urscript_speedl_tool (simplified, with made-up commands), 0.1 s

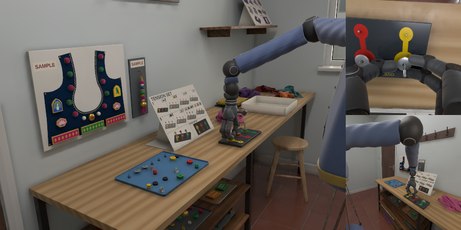R 285 549 1531, 0 100 0, -60 0 -80, 18, tips 0 -22 158, 15 18 160, -15 18 160. Camera 581, -1 26 96, 100 4 0

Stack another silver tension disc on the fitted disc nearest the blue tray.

speedl(in_tool([0.000, 0.000, 0.000, 0.00, 0.00, 0.00]), a=5)
rq_move(207)
set_thumb([0.000, 0.000, 0.000])
set_index([0.000, 0.037, -0.003])
set_middle([0.000, 0.038, -0.002])
